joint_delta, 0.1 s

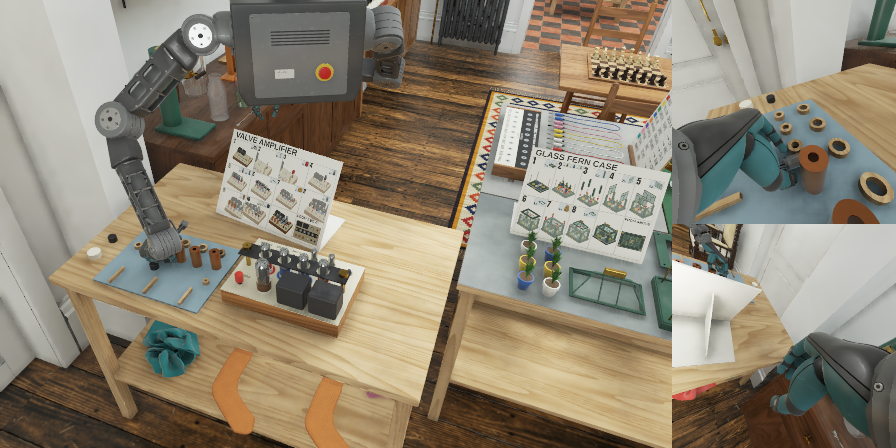R joints 44 22 -73 99 68 -62 -35, 378 76 1054, 0 -1 -100, -17 99 -1, 34, tips 15 22 125, 24 72 126, 7 71 126, -10 40 66. L joints -16 53 -119 78 -52 -93 -142, -139 436 851, 34 -21 -91, -55 -84 -1, 19, tips 15 -23 125, 15 -71 125, 7 -44 74, -10 -40 66. Torso joints 596. Base. Camera -1348 141 1936, 76 -15 -63, -17 -98 3

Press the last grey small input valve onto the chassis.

Rt500499500i500500500m500500500r500500500 L499491502483502510505500t500500500i500500500m500501500r500500500
